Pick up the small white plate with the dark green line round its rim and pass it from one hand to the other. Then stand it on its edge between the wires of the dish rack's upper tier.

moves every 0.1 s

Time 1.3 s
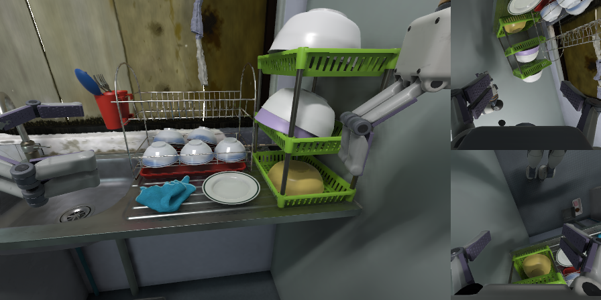C523 R556529292500600500403500523120e587483234 L460522306580507560445467577120e379542219

R500500500500500500460
R496503505501501501460
R491508512503503503460e505506510
R484515522506506507500e511513518
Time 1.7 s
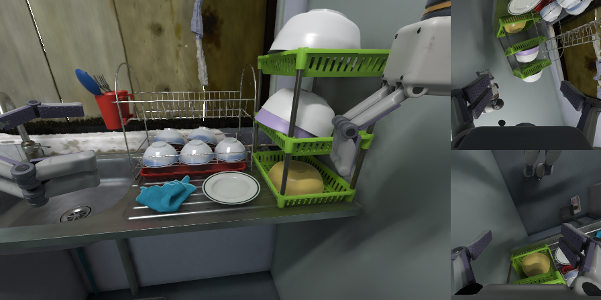C523 R554531296497600502403497526109e588483236 L460522306580507560445467577120e379542219

R477521531508508510460e515520524
R473525537510510512460e512520524
R471525538512510513461e507515518
R501500501501500500500
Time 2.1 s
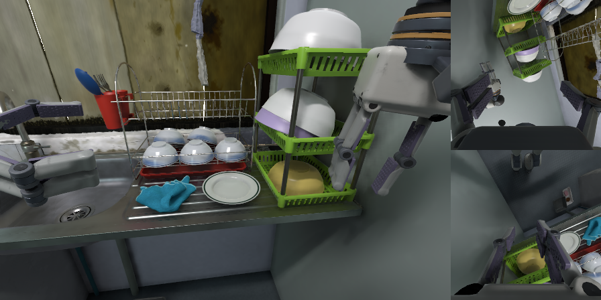C523 R549535302491599508406489531036e591488241 L460522305580507560445467577120e379542219

R499501501500500500500 L501501500
R500501501
hold
hold
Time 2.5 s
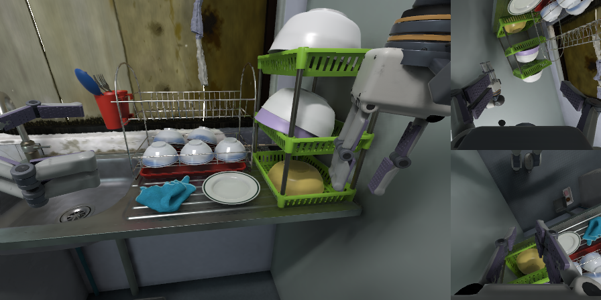C523 R549535302491599508406489531037e590488242 L460522306580507560445467577120e379542219

R493504505501501501500e500504507
R484509512502502503500e500508514
R474515520504504505500e495508518
R467519526506506507500e489505517
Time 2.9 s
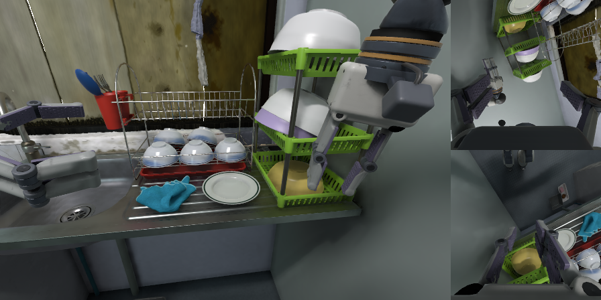C523 R541540308487598512408484534037e589490246 L460522306580507560445467577120e379542219

R462523530507507508500e485506520
R459525532508508509500e485507519
R459525533510509511500e487507517
R461526532511510512500
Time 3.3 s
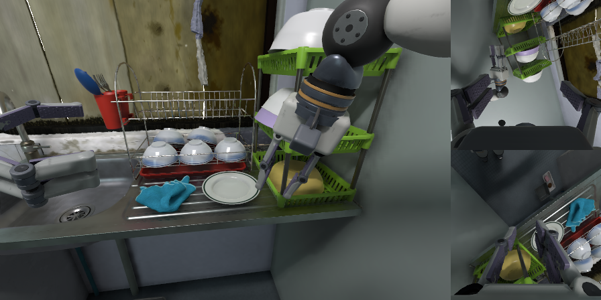C523 R525550321477594525415468542037e583493254 L460522306580507560445467577120e379542219

R465524530512510512500
R470525528512511513500
R475523525512511513500
R481521522512511513500
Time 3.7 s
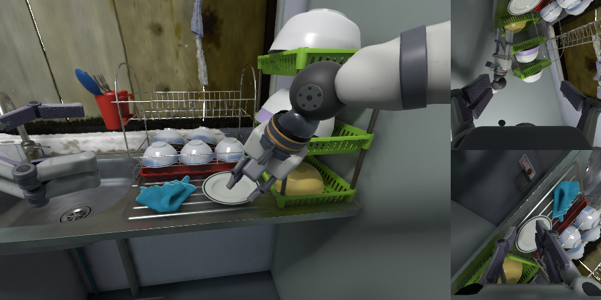C523 R514560332467584543429448548037e577494259 L460522306580507560445467577120e379542219

R486518518512511513500
R489516514512511513500
R493516511511511513500
R497515508511511513500
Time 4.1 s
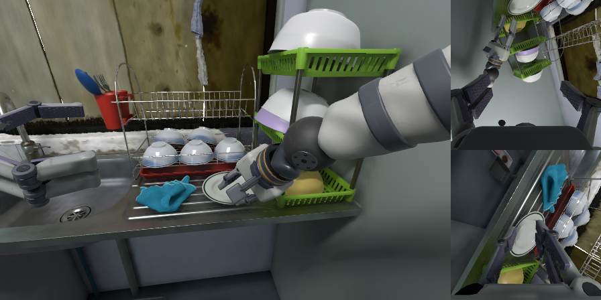C523 R509566337462572558445432548037e566490257 L460522306580507560445467577120e379542219

R503512505510511513500e420487481
R509509505511511512500e431499486
R513508505512512512500e451509496
R514508503512512511500e470512503
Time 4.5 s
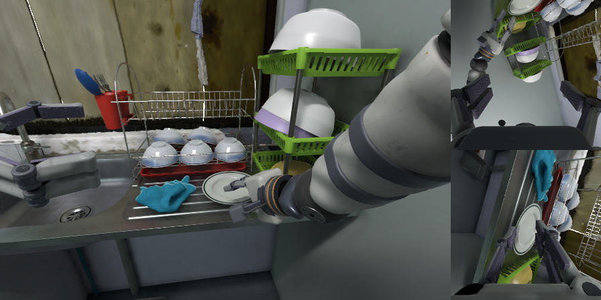C523 R512571339460555573466417544037e540488252 L460522306580507560445467577120e379542219

R514504501511510510500e485509505
R513505499508509509500e496508508
R510504499506506507500e503506509
R508503499504505505500e505504507
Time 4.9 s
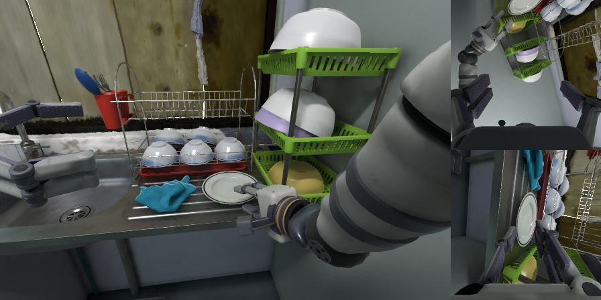C523 R518572339464540585483408536037e537491255 L460522306580507560445467577120e379542219

R506501499503504503500e506502505
R505502498502503502500e507502505
R503500499502501501500
hold
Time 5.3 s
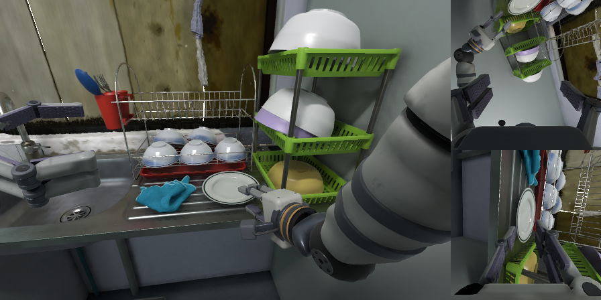C523 R519573338466536587487407534037e539492257 L460522306580507560445467577120e379542219

R500501500
hold
hold
R498507503e505505507
R496513507e511510514
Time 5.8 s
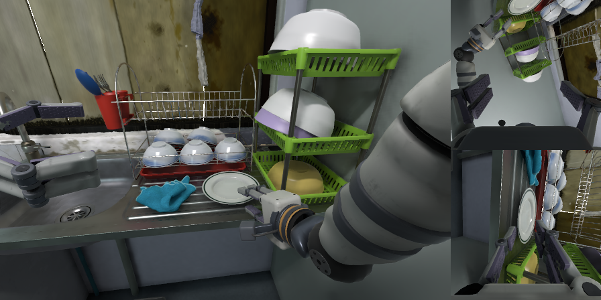C523 R519575339466536587487407534037e540493258 L460522306580507560445467577120e379542219

R495516510e514514518
R495512512e514513516
R495508513e513511513
R494505515e515509511
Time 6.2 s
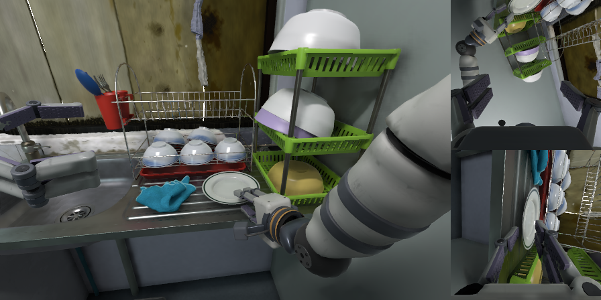C523 R517579344466536587487407534035e546498265 L460522306580507560445467577120e379542219

R494501515e511507508
R494501514500500501500e507507507
R497501508e504504504
hold
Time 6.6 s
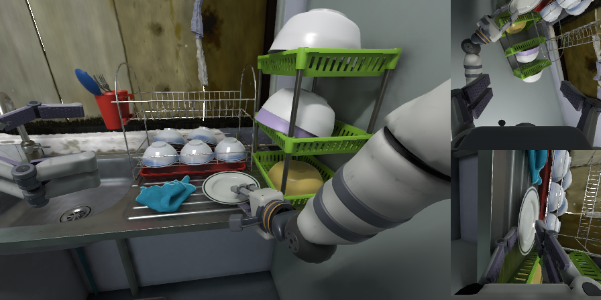C523 R515579348466536587487407534035e549500267 L460522306580507560445467577120e379542219

R500500501
R500500501500500500464
hold
hold
hold
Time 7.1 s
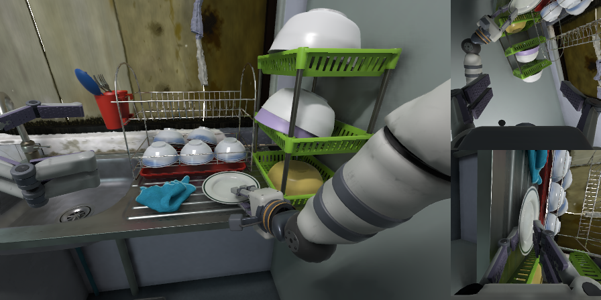C523 R515579348466537587487407534017e549500267 L460522306580507560445467577120e379542219

hold
hold
hold
hold
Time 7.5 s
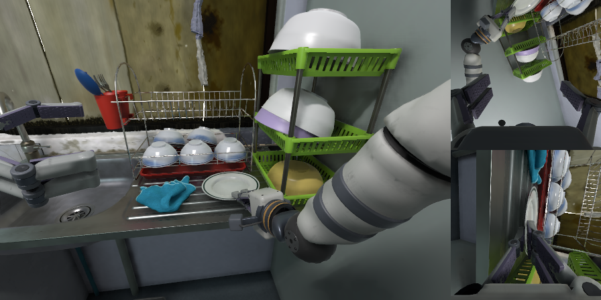C523 R515579349466536587487407534003e549500267 L460522306580507560445467577120e379542219

R501498495 L500499502500501503460
R501495490499500501500e510492495 L500497504500503507460
R499487486497499503500e519487491 L500496506501504512460
R497480486496499505500e522483487 L500495508501505516500
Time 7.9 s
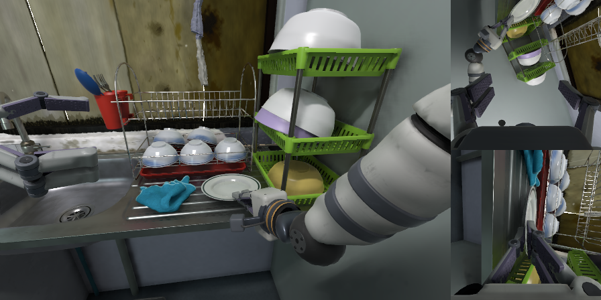C523 R515576344465538586490408537003e552497265 L460521307581517556453460579107e378540223

R493474487495498507500e520482484 L500494510501506518460e497493540
R490469489494498509500 L500494511501507518460e498502552
R487469491492498510500 L500495512501507518460e501506557
R485469492492498511500 L501495511501506519460e506505560
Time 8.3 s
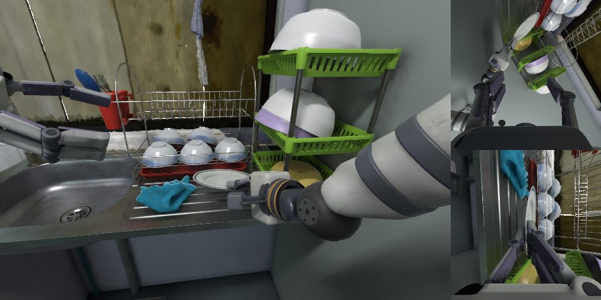C523 R511564340458542580499411546003e560490258 L460519312579537549473450582079e378539242

R484471493493498511500 L501496511501506519460
R484473494493499511500 L502497512501506519461e515495556
R483474494493499511500 L502498512501506519500e517489547
R481474494492498511500 L502498512502506520500e519482539
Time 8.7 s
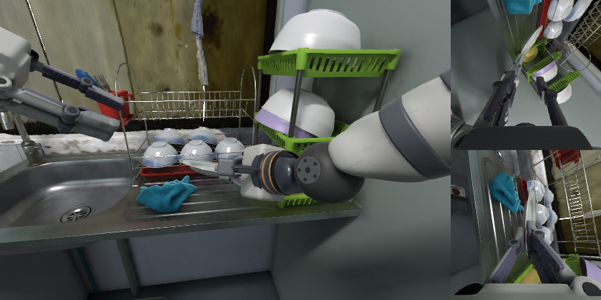C523 R504554337451545575511418556003e565486253 L461517317571556542495444583040e384538265

R482479494492498510500 L502499512502506520500e519478531
R482477496493498511500 L502498513502507519500e520475526
R482480495493498511500 L502499512501507519500e520475522
R482482495492498511500 L502500513501507520500
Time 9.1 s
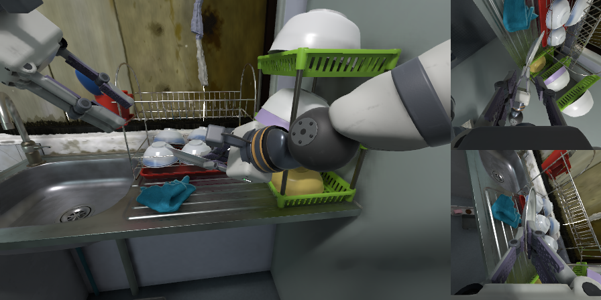C523 R496546335442545568521428566003e569486252 L461517322558573537518445581036e392529276

R483483496492498511500 L502501513502506520500
R483484496492498510500 L503501514502506519500e521475514
R485487496493499510500 L503502513502506519500e519475509
R487489497494499509500 L502502513502506518500e518477507
